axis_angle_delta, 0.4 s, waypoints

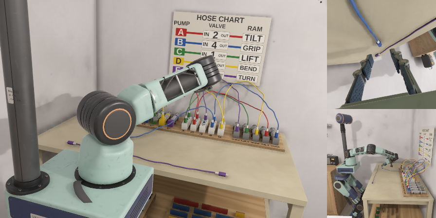R 438 179 858, -58 58 -57, -71 -71 -1, 50. Camera -521 -281 1295, 92 24 -31, 28 -96 7

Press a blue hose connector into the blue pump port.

position: -0.1 0.0 -0.4; rotation: 0.05 0.55 -0.83 0.1
